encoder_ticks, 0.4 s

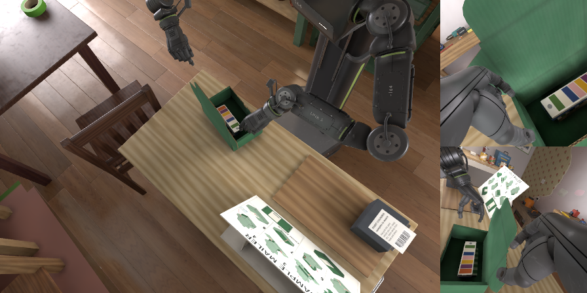R joints 65 60 -66 100 119 -57 -33, 488 -161 260, -16 34 -93, 43 87 24, 20, tips 13 17 104, 13 62 106, 5 36 62, -8 34 56, -18 33 50. L joints 50 53 -83 129 15 -64 89, 438 101 120, 7 -25 -96, -100 4 -9, 36, tips 13 -6 105, 13 -73 105, 5 -37 62, -8 -34 55, -18 -33 50. Torso joints 788. Base. Camera 698 498 1071, -13 -37 -92, -83 55 -11
2784,2731,1299,3191,3402,1397,1667,20,13,17,104,13,62,106,5,36,62,-8,34,56,-18,33,50,2622,2647,1102,3515,2222,1316,3062,36,13,-6,105,13,-73,105,5,-37,62,-8,-34,55,-18,-33,50,788,0,0,2048

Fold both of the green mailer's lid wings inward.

2793,2718,1288,3198,3386,1506,1913,19,13,17,104,13,61,105,5,36,62,-8,34,56,-17,33,49,2609,2665,1112,3488,2276,1366,3073,20,13,-15,105,13,-64,105,5,-37,62,-8,-34,55,-18,-33,49,788,0,0,2048
